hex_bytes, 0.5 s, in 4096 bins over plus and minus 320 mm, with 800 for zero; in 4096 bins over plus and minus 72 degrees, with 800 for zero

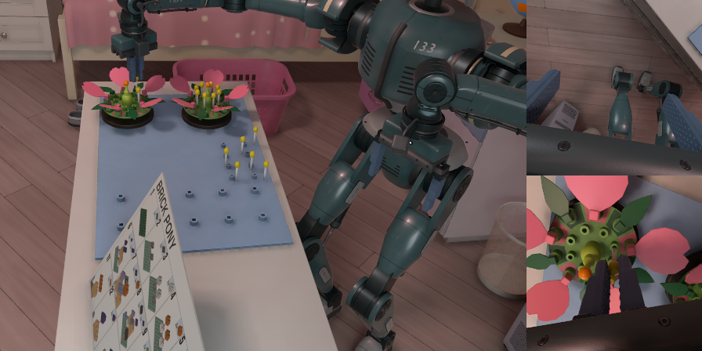R -269 739 1345, 0 100 -1, 72 0 69, 11. L 308 601 777, 0 100 0, -67 0 74, 110. Base. Camera 858, 6 61 79, 99 -10 0

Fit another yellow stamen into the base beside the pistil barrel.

80280284D7F97FD7F9FFF800800800800800800000800800800
